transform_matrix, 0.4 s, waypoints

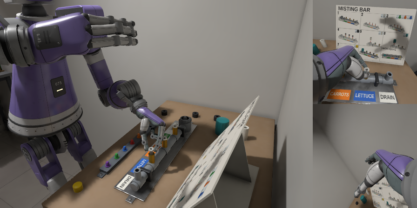R 416 -106 1316, 4 97 -24, 95 4 30, 96, tips 15 -12 123, 21 106 124, 4 106 125, -13 107 122. L 419 28 951, 18 -55 -82, -95 -32 0, 6, tips 15 -31 125, 16 -60 126, 7 -44 66, -10 -42 59. Base. Camera 712 -427 1356, -46 78 -42, 87 49 -4
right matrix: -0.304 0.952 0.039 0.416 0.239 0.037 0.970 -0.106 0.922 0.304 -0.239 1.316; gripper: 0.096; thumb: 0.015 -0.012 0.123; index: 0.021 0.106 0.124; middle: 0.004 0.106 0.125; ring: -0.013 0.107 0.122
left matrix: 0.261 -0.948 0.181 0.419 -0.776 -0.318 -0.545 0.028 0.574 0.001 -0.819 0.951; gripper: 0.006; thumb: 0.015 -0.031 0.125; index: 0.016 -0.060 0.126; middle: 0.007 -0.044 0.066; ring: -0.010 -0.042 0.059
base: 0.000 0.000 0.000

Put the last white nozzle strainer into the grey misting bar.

left matrix: 0.261 -0.948 0.181 0.419 -0.776 -0.318 -0.545 0.028 0.574 0.002 -0.819 0.941; gripper: 0.000; thumb: 0.017 -0.039 0.123; index: 0.017 -0.052 0.124; middle: 0.007 -0.044 0.067; ring: -0.010 -0.041 0.060
